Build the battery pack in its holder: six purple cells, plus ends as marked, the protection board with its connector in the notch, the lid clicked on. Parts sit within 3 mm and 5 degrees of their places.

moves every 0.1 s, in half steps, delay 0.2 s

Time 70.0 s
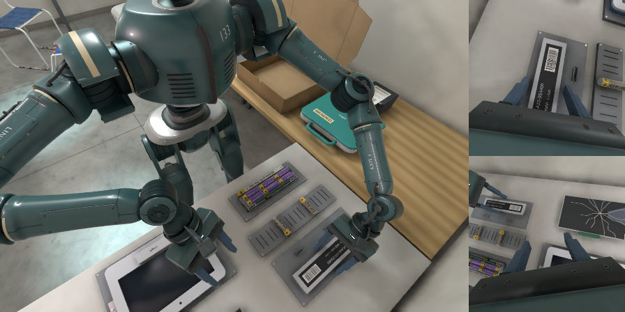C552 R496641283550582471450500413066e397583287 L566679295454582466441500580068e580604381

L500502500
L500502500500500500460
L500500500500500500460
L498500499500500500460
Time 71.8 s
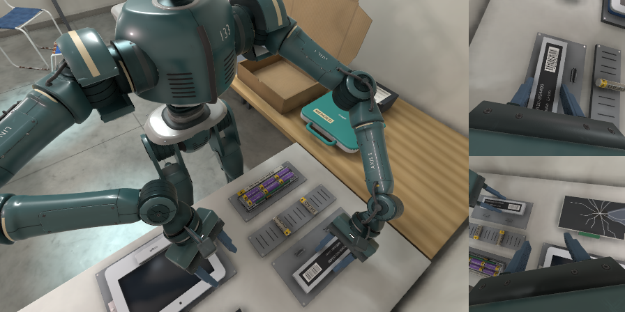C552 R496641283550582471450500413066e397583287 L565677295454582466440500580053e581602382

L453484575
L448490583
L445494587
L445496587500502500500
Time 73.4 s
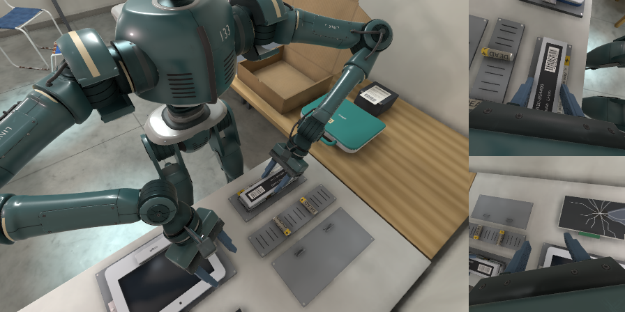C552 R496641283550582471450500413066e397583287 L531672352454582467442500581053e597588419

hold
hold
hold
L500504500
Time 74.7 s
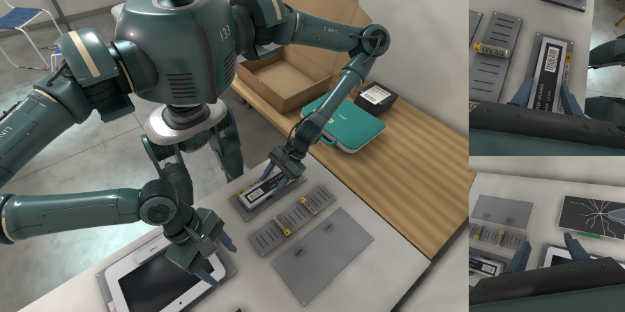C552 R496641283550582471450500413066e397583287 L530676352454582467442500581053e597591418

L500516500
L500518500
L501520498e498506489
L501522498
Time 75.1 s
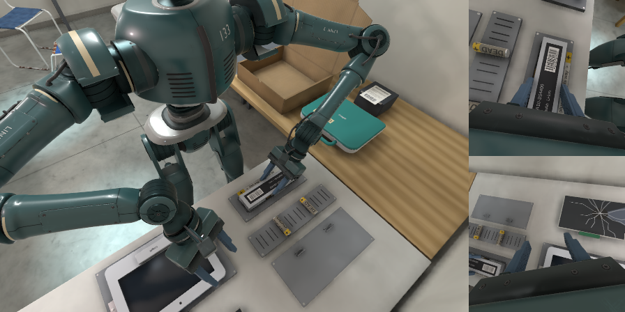C552 R496641283550582471450500413066e397583287 L530676353453582467442500581053e597591418

hold
L501500498500500500500
hold
hold
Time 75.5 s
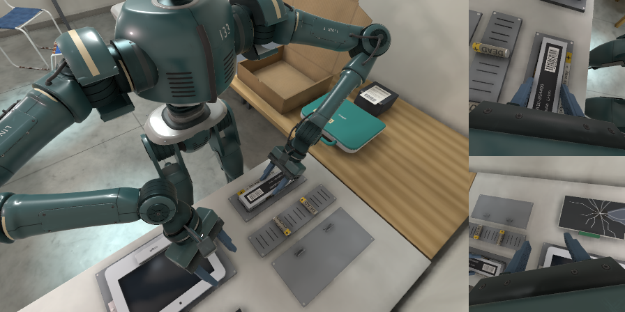C552 R496641283550582471450500413066e397583287 L530676352453582467442500581053e597590417

L500502500
hold
hold
L502500501501500498500
L502500501501500496500
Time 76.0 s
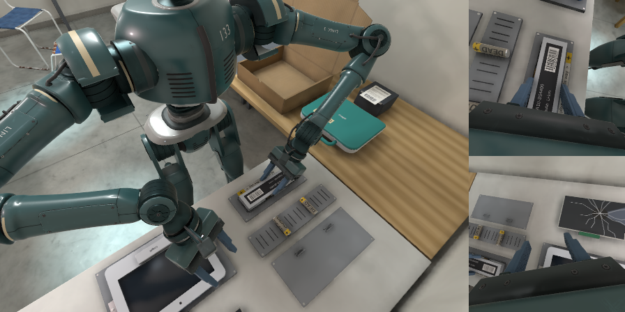C552 R496641283550582471450500413066e397583287 L530676352453582467442500581053e597590417

L502498501
L502496501
hold
L500496500
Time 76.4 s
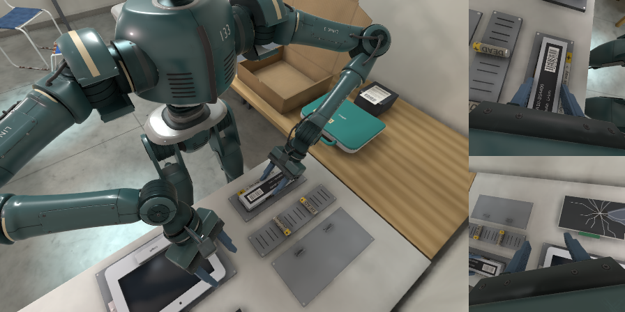C552 R496641283550582471450500413066e397583287 L530676352454582467441500581053e597590417

hold
hold
hold
L500502500
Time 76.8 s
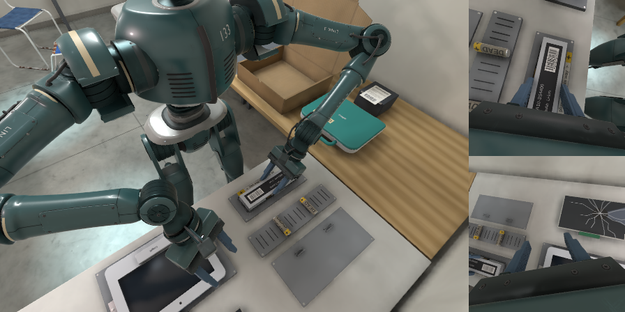C552 R496641283550582471450500413066e397583287 L530676353455583467442500581053e597590418

L500504500
hold
L502502501500500500513
hold
L500502500501500498500
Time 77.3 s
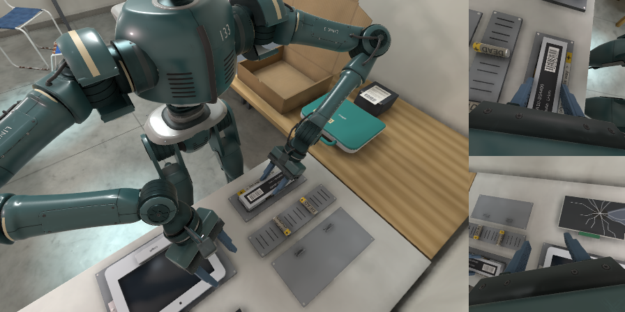C552 R496641283550582471450500413066e397583287 L530676352454582467442500581053e597590418

L500500500
L500498500
L500492500500498500500
L502482501500494500500
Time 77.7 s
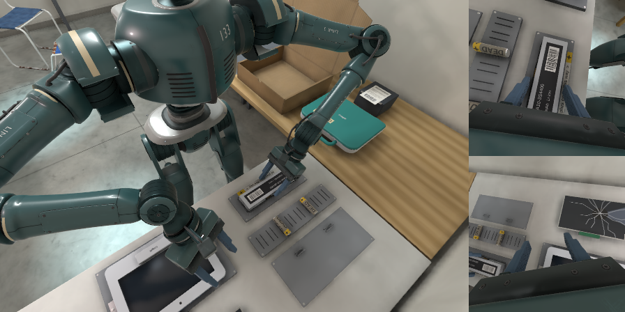C552 R496641283550582471450500413066e397583287 L530677352454582467442500581066e597590417

L510470501500488500500
L521460501500484500500
L546458503500480500500
L572460506500478500500
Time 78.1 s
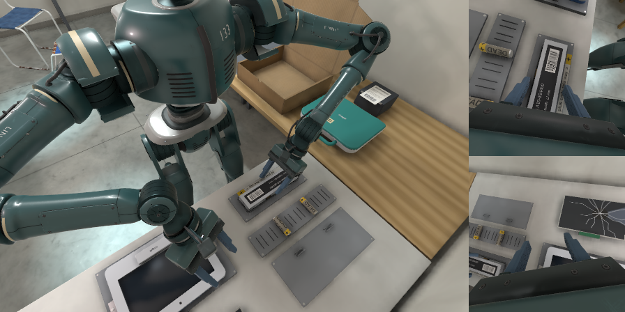C552 R496641283550582471450500413066e397583287 L531673353456583465438500579066e597589420

L590464508500476500500e497468575
L599466509500476500500e493472576
L603468508500476500500e489478568
L603468508500478500500
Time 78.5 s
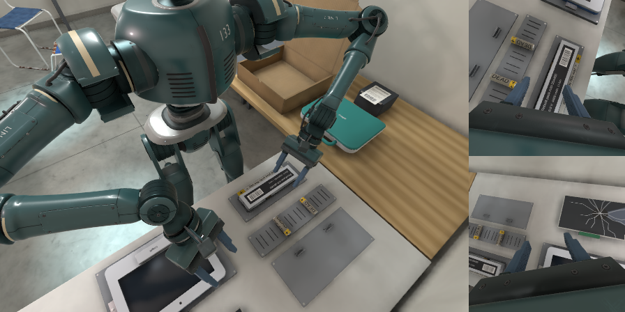C552 R496641283550582471450500413066e397583287 L544664353462583458427500568066e598584434

L597468508500478500500
L586472509500480500500
L566480506500484500500
L544486502500490500500
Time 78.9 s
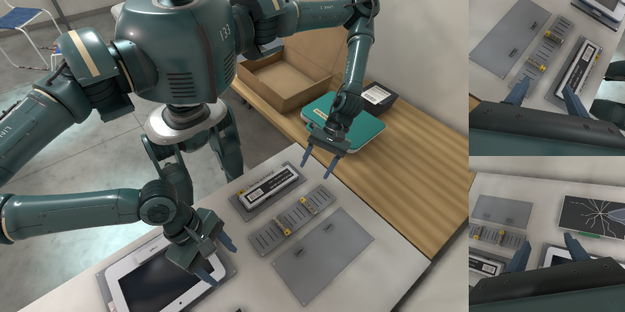C552 R496641283550582471450500413066e397583287 L565658355469582453416500555066e595580448

L521492501
L508498501
hold
hold
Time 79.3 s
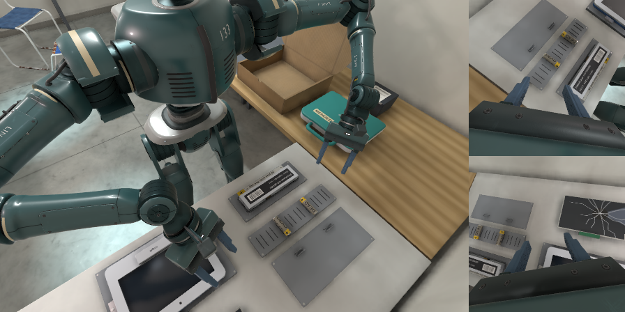C552 R496641283550582471450500413066e397583287 L575654356473582450412500548066e593580452

hold
hold
hold
hold
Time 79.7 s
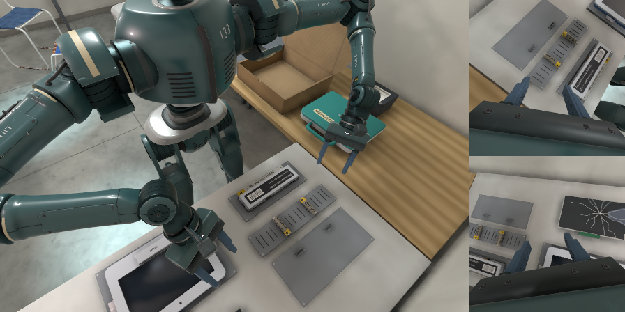C552 R496641283550582471450500413066e397583287 L575655356473582450412500548066e593580452

hold
hold
hold
hold
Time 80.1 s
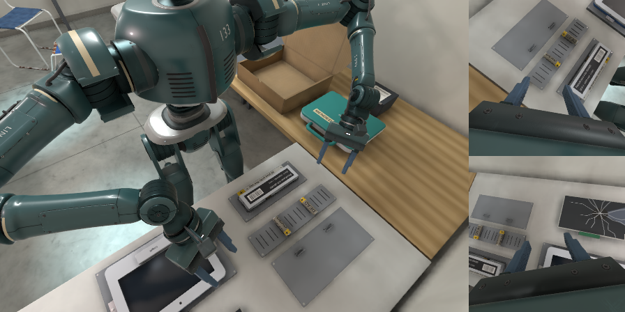C552 R496641283550582471450500413066e397583287 L575655356473582450412500548066e593580452

done
